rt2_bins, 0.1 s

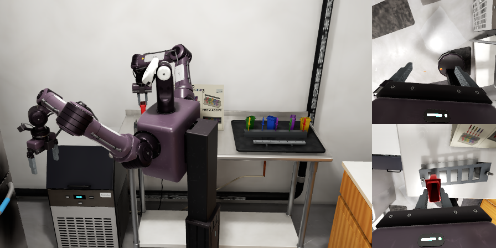R 466 -468 246, 0 -1 -100, -88 -48 1, 29. L 451 359 291, 1 2 -100, -1 -100 -2, 110. Base. Camera -565 1320 1067, 35 -83 -42, -92 -39 0

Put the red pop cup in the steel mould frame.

0 128 127 122 128 128 128 255 128 128 128 128 128 128 0 128 128 128
